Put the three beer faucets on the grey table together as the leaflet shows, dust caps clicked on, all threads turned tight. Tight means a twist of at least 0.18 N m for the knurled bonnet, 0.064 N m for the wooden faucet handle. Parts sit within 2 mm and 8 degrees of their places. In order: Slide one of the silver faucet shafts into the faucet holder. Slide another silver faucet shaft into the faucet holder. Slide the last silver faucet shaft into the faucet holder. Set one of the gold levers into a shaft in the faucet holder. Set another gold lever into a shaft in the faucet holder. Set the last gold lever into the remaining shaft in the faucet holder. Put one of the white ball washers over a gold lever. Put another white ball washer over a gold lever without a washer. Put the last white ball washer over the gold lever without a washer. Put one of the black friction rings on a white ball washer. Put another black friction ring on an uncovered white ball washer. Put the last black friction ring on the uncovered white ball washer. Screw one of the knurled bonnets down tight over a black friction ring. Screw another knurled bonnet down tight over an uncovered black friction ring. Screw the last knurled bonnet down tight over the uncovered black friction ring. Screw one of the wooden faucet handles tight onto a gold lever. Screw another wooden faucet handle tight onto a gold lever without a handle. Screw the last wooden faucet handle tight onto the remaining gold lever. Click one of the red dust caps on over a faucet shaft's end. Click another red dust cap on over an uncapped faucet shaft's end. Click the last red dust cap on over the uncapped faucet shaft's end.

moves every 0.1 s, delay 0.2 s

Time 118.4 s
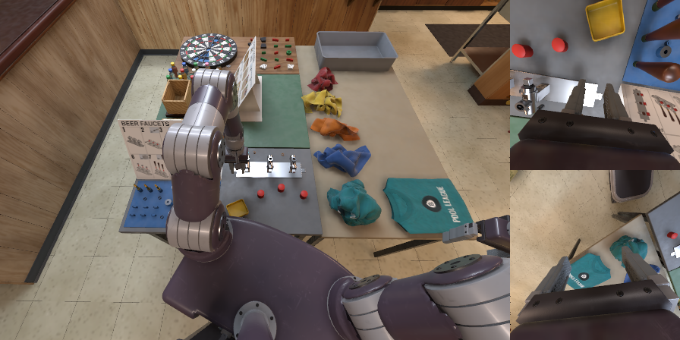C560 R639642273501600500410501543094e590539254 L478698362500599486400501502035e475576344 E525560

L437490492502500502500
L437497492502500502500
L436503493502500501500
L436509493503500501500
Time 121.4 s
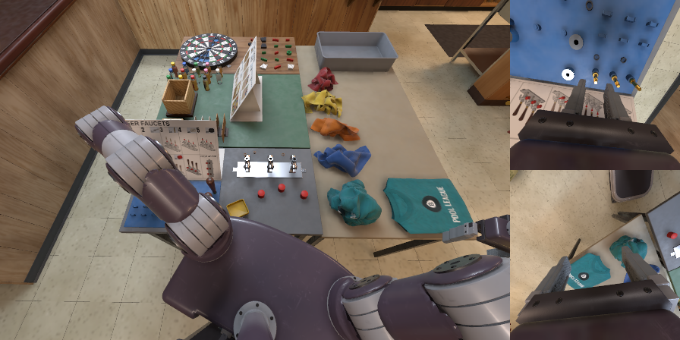C560 R639642273501600500410501543094e591539254 L388708352500600500400500502035e416591328 E525560

L499521499
L499516499
L500510499
hold
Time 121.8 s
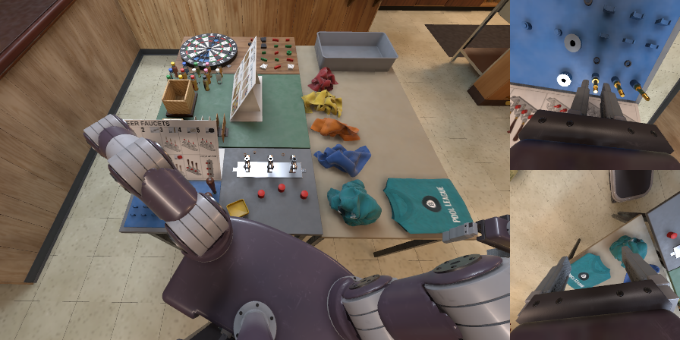C560 R639642273501600500410501543094e591539254 L388717352501600500400501502024e415599329 E525560

hold
hold
L500499499500500501482
hold
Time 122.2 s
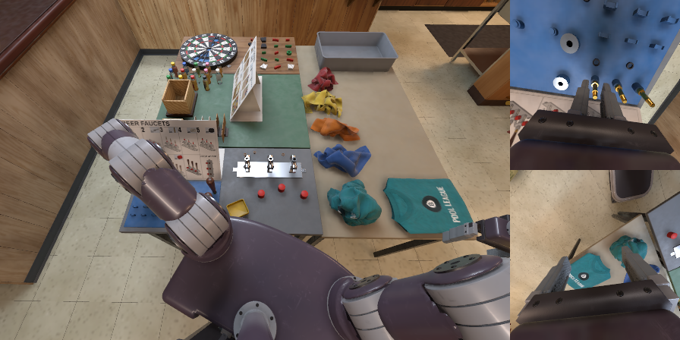C560 R639642273501600500410501543094e591539254 L388720352500600500400500502024e414602329 E525560

hold
hold
hold
hold
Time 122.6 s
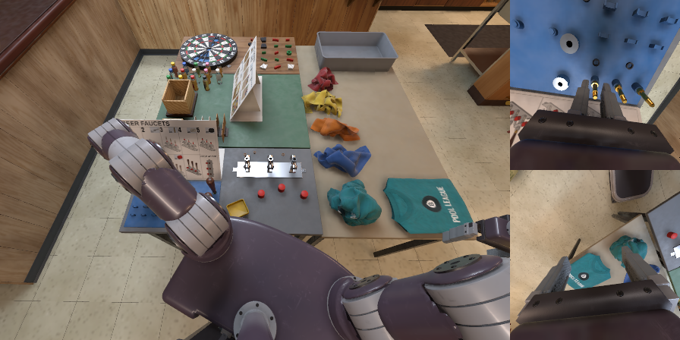C560 R639642273501600500410501543094e591539254 L388720352500600500400500502024e414602329 E525560

hold
hold
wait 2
L501488499
L504477500
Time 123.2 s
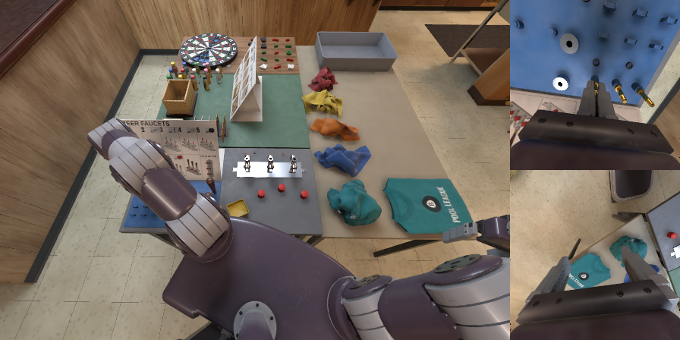C560 R639642273501600500410501543094e591539254 L388720352500600500400500502008e414602329 E525560

L515472502
L527471504500500499500
L539468507
L548467508
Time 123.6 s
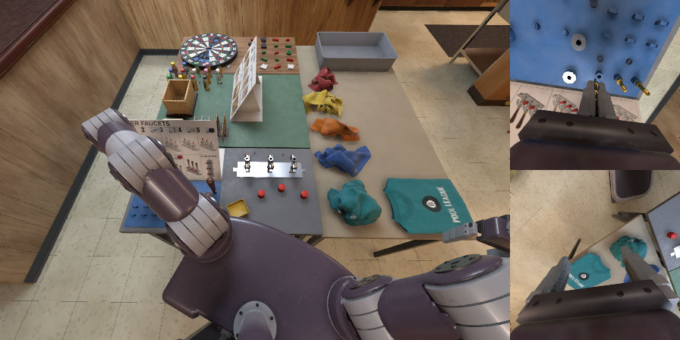C560 R639642273501600500410501543094e591539254 L392710353499600500400499502008e417594329 E525560

L552467509
L553467509
L554467509
L554469509
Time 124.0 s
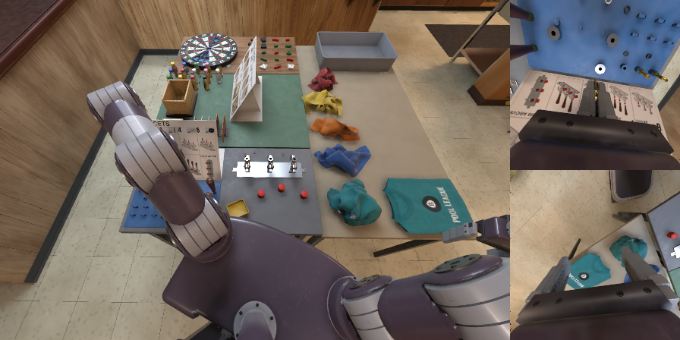C560 R639642273501600500410501543094e591539254 L412696357499600500400499502008e429578332 E525560

L556474509
L557480509
L559486510
L561492511500501498500
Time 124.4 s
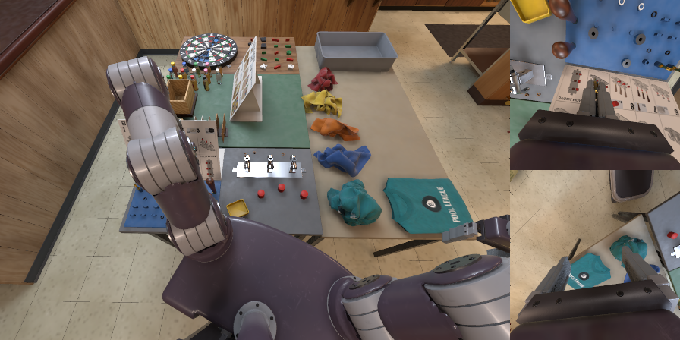C560 R639642273501600500410501543094e591539254 L436684361499600500400499502008e446565333 E525560

L562497511
L562501510
L562503510
L561504510
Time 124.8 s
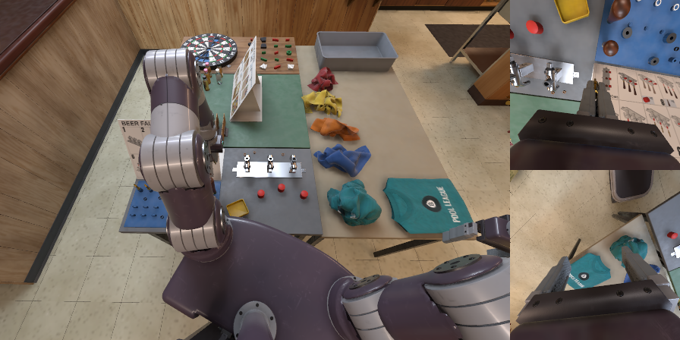C560 R639642273501600500410501543094e590539254 L462681366499600500400499502008e463561335 E525560

L562505510500500498500
L561505511
L562505511
L561506510
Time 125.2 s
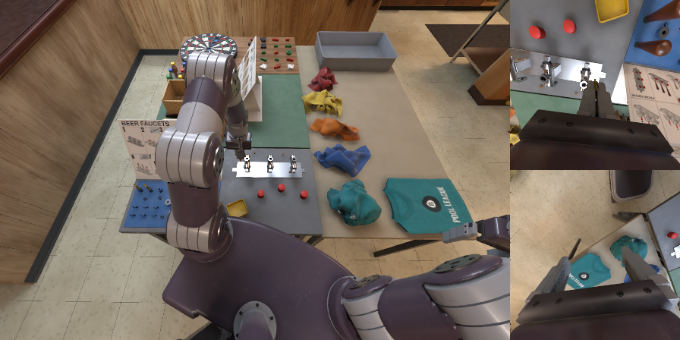C560 R639642273501600500410501543094e590539254 L488683371499600500400499502008e480565337 E525560

L559505510
L556504509
L549504508
L540504507
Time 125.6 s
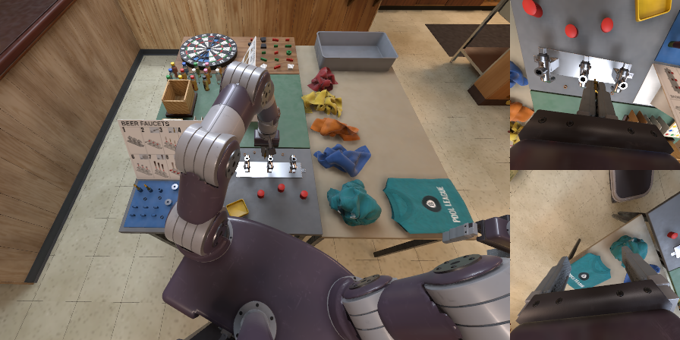C560 R639642273501600500410501543094e590539253 L514686376499600500400499502008e495571339 E525560

L530503505
L522502503501500498500
L513501502
L506499501
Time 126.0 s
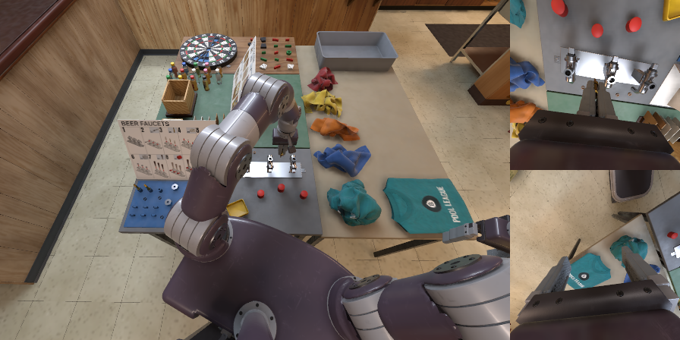C560 R639642273501600500410501543094e590538253 L530688379499600500400499502008e505578339 E525560

hold
hold
hold
hold
hold
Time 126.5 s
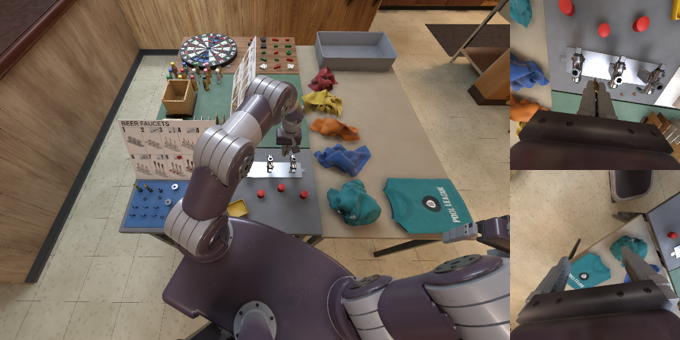C560 R639642273501600500410501543094e590538253 L533688379500600500400500502008e507579339 E525560

L497499499
hold
L498499500
hold
hold
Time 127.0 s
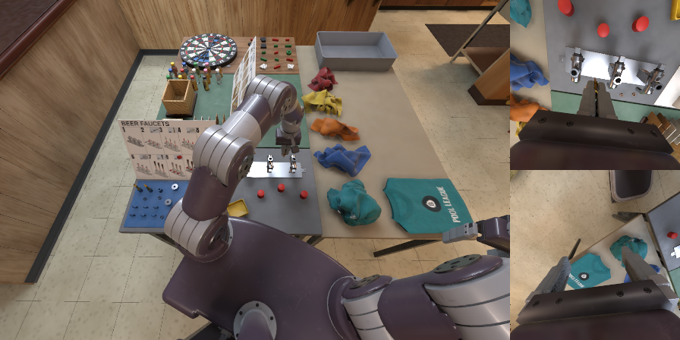C560 R639642273501600500410501543094e590538253 L532688379500600500400500502008e507579339 E525560

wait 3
L508502499
L518505499
L524507500
L525508500500500500500
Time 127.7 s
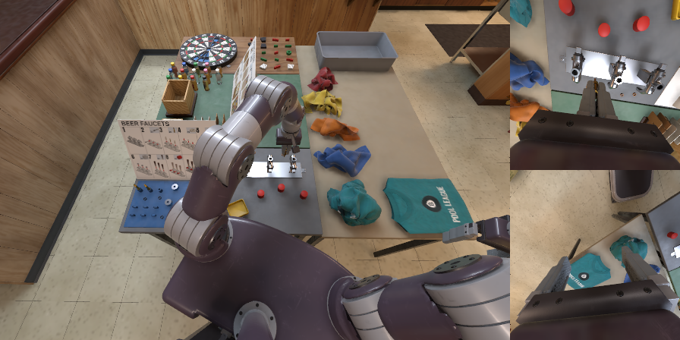C560 R639642273501600500410501543094e590539253 L534688379500600500400500502008e508580339 E525560

L518511499
L509513499
L502512500
L499509500
